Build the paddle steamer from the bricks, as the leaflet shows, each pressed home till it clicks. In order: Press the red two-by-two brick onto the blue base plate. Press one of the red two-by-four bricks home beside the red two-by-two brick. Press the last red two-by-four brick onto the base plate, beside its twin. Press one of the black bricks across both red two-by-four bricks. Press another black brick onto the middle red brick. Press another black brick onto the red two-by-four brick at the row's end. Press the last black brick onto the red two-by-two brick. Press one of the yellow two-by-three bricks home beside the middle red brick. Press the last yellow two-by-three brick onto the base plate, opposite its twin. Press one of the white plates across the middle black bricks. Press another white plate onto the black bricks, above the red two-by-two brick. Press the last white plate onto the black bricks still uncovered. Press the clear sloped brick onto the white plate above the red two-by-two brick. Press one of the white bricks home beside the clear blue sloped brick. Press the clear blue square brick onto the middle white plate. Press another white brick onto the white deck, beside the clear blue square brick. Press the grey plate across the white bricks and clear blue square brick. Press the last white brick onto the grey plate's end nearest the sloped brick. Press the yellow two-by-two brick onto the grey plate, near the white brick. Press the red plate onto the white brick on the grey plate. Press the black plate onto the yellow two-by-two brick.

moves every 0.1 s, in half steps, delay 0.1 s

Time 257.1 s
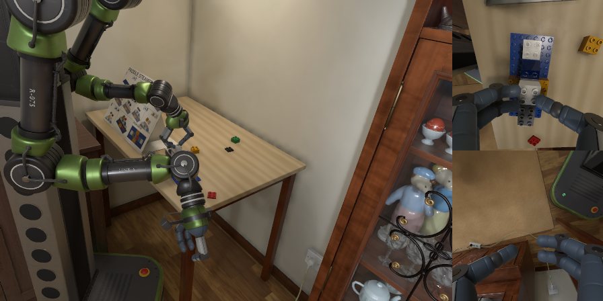C528 R493658395499599488448509585025t500478630i512520630m488520630e399605405 L465648523499600501585501552020t500519628i512482631m488482630e366591527

Lt500502501i500498500m500498500
Lt500502501
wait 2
L498494501
L498488501
L500474500
L502464499500498500500t500502500i500498500m500498500
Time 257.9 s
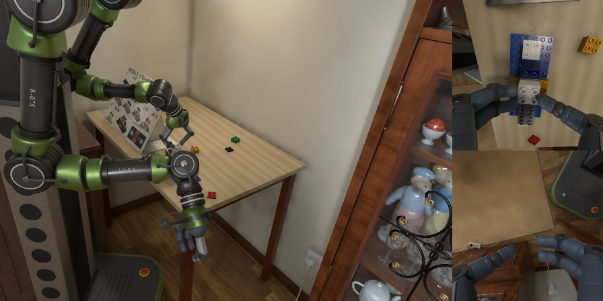C528 R493658395499599488448509585025t500478630i512520630m488520630e399605405 L465648523499600501585500552026t500522630i512479631m488479630e366591527

L518464500500482500500
L536472504500464500500
L556484516500444500500
L569494532500430500500
L572506550500420500500
